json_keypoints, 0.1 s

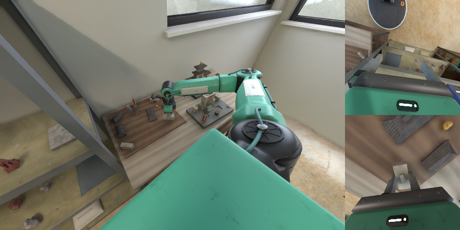R 510 -367 905, 1 0 -100, 72 -69 0, 33. L 316 279 1222, -1 0 -100, 0 100 0, 110. Base. Head -41 48. Camera 114 -52 1477, 50 -44 -75, -66 -75 0
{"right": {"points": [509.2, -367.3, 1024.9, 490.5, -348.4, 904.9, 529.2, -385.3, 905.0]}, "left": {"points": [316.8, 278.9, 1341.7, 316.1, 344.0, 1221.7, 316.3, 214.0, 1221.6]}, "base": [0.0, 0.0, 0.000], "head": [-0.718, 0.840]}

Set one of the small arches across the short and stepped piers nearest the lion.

{"right": {"points": [499.5, -394.6, 1060.9, 483.0, -380.8, 940.9, 517.1, -407.6, 940.9]}, "left": {"points": [316.4, 278.9, 1341.8, 315.7, 344.0, 1221.9, 315.9, 214.0, 1221.7]}}
